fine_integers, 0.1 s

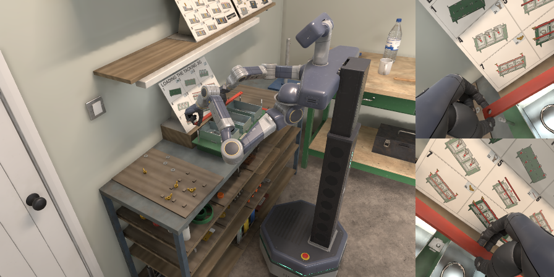R 532 54 179, 0 -1 -100, 100 -1 0, 15, tips 14 33 124, 23 62 125, 6 62 126, -10 43 55, -22 42 51. L 536 279 192, 0 0 -100, -100 1 0, 4, tips 15 -34 124, 16 -63 125, 7 -44 70, -10 -40 62, -21 -39 56. Base. Camera -314 1350 1038, 49 -66 -57, -83 -55 -7
53216,5359,17900,22272,22052,-10,1459,1424,3261,12395,2305,6228,12479,572,6212,12577,-987,4296,5548,-2196,4233,5074,53585,27879,19165,22067,-22316,6,444,1524,-3407,12378,1577,-6335,12493,656,-4367,6955,-982,-3972,6186,-2060,-3895,5595,0,0,0

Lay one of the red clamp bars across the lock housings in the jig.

53183,5376,18096,22256,22055,-7,15,1629,5354,11607,2180,5192,12185,570,4913,11977,-1003,4278,5562,-2162,4232,5076,53553,27871,19181,22064,-22318,8,0,1715,-5329,11663,1848,-4525,11903,654,-4365,6712,-985,-3974,5932,-2005,-3989,5409,2,12,1
